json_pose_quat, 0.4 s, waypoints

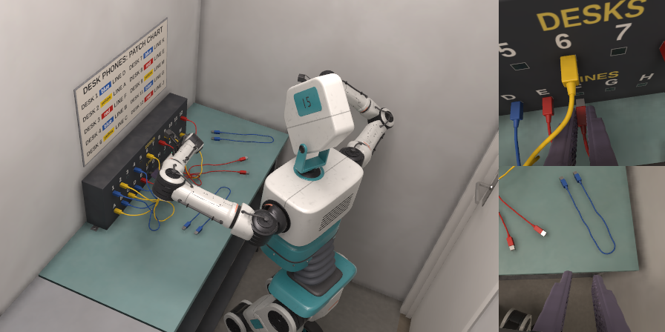R 396 -346 215, 40 8 -91, 20 -98 0, 28. L 616 187 67, 53 21 -82, 37 -93 0, 13. Camera -560 1135 1472, 46 -59 -66, -72 -68 12
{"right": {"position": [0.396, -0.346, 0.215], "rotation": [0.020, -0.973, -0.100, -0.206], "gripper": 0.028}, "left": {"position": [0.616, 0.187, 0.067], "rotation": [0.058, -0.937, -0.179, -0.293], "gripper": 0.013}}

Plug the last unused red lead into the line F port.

{"right": {"position": [0.396, -0.346, 0.214], "rotation": [0.019, -0.974, -0.097, -0.206]}, "left": {"position": [0.615, 0.187, 0.067], "rotation": [0.059, -0.937, -0.179, -0.293], "gripper": 0.000}}
